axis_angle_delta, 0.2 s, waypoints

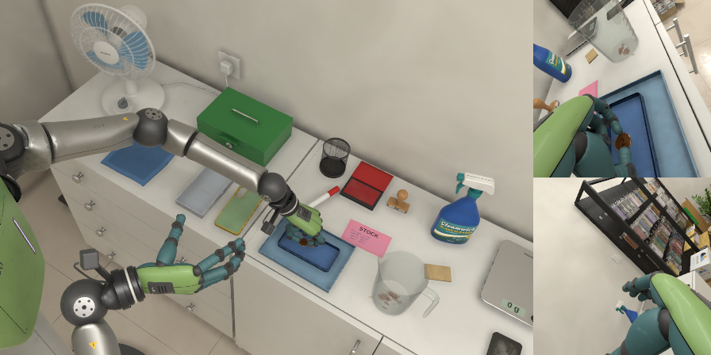R 476 -29 506, 56 83 -6, 83 -55 9, 96, tips 15 -12 123, 21 106 124, 4 106 125, -13 107 122, -28 104 102. L 713 206 38, -1 1 -100, -94 35 1, 10, tips 18 -29 107, 18 -64 108, 7 -45 65, -10 -42 59, -22 -41 53. Camera 506 -490 1270, 8 60 -80, 100 -9 3

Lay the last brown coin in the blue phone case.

right position: 0.0 0.0 0.0; rotation: -0.22 0.01 0.97 0.1
left position: 1.3 -1.0 -1.5; rotation: -0.22 -0.11 -0.97 2.1; gripper: 0.0; thumb: -0.1 -0.2 -0.1; index: 0.1 0.5 -0.2; middle: 0.0 0.0 -0.2; ring: 0.0 -0.1 -0.1; little: 0.0 -0.1 -0.1
